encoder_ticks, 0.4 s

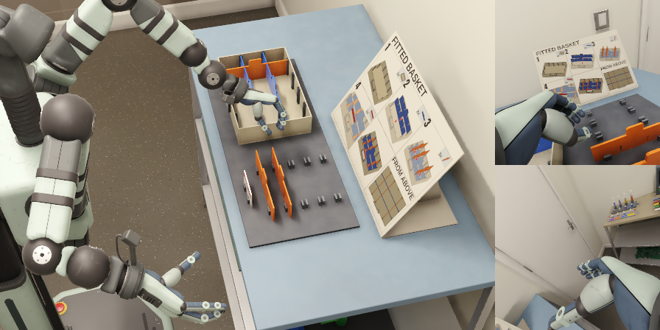R joints 164 -7 -106 137 -81 -7 62, 315 -453 365, 92 30 -26, 20 -92 -34, 81, tips 13 -10 103, 18 89 104, 3 90 105, -11 90 102. L joints 138 11 14 107 -9 16 14, 594 73 129, 17 -57 -81, -98 -12 -12, 19, tips 13 -24 105, 18 -55 105, 3 -55 105, -11 -56 102. Torso joints 700. Base. Camera 226 -1112 1432, 16 63 -76, 96 -27 -2
3915,1964,842,3609,1130,1971,2754,81,13,-10,103,18,89,104,3,90,105,-11,90,102,3617,2171,2206,3261,1944,2233,2209,19,13,-24,105,18,-55,105,3,-55,105,-11,-56,102,700,0,0,2048

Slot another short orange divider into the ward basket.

3915,1964,842,3609,1130,1971,2754,81,13,-10,103,18,89,104,3,90,105,-11,90,102,3549,2124,2252,3175,1866,2154,2132,19,13,-24,105,18,-55,105,3,-55,105,-11,-55,103,700,0,0,2048
